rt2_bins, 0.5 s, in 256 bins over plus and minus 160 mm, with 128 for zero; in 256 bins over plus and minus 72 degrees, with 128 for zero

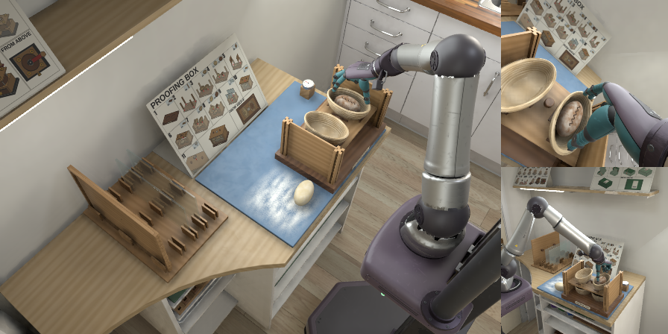R 495 -301 207, 5 -2 -100, 98 17 4, 96, tips 15 -12 123, 24 101 126, 6 100 125, -10 40 66, -21 39 59. Base. Camera 37 675 1283, 39 -42 -82, -74 -67 -1

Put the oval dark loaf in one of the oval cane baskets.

0 128 128 131 128 128 127 15 128 131 129 128 127 128 128 127 128 128 128 128 128 128 128 128 128 128
